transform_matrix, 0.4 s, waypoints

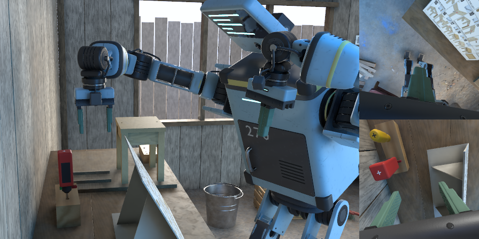R 576 -288 1101, -1 1 -100, -91 41 1, 70. L 386 183 1160, 1 -15 -99, 2 -99 15, 0. Base. Camera 1231 830 1405, -65 -73 -21, -75 66 2
right matrix: -0.414 -0.910 -0.009 0.576 -0.910 0.414 0.009 -0.288 -0.005 0.012 -1.000 1.101; gripper: 0.070
left matrix: 1.000 0.019 0.006 0.386 0.020 -0.988 -0.150 0.183 0.003 0.150 -0.989 1.160; gripper: 0.000
base: 0.000 0.000 0.000

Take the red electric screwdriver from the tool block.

right matrix: -0.406 -0.914 -0.012 0.638 -0.914 0.406 0.009 -0.362 -0.003 0.014 -1.000 1.052
left matrix: 1.000 0.019 0.005 0.386 0.020 -0.988 -0.150 0.183 0.002 0.150 -0.989 1.159
